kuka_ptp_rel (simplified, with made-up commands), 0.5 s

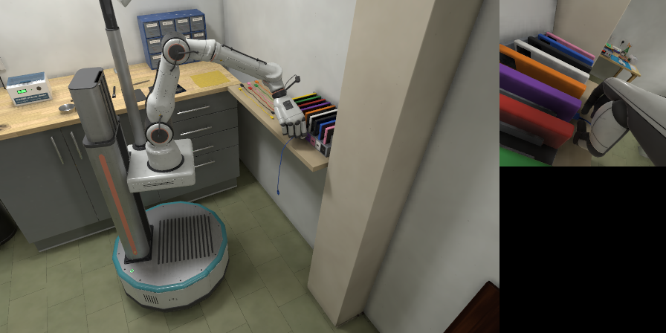R joints -4 13 103 -62 66 90, 659 -86 920, 18 3 -98, 21 -98 1, 5, tips 24 47 155, 25 86 156, 9 61 101, -14 58 89, -31 57 79. Torso joints 394. Base. Camera 231 -1282 1728, 14 78 -61, 98 -18 -1

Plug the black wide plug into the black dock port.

PTP_REL {A1 -0.13, A2 -1.52, A3 0.17, A4 -0.01, A5 1.25, A6 -1.63}
GRIP(13.0)
SET_thumb({thumb_x 0.1, thumb_y -2.8, thumb_z -0.5})
SET_index({index_x 0.3, index_y 2.1, index_z 0.4})
SET_ring({ring_x 0.1, ring_y 0.2, ring_z 1.2})
SET_little({little_x 0.0, little_y -0.2, little_z 3.7})
